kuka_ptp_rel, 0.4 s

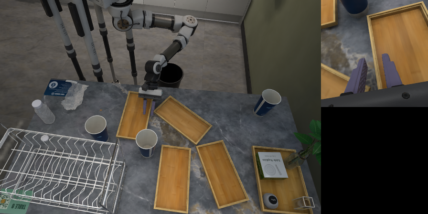R joints -47 82 99 136 129 51 -39, 623 -262 802, 35 -62 -70, -87 -49 -1, 28. Torso joints 546. Base. Camera 978 -682 1704, -30 45 -84, 80 60 4

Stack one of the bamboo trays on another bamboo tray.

PTP_REL {A1 -0.79, A2 -2.35, A3 3.19, A4 -0.63, A5 3.54, A6 -0.90, A7 0.57}
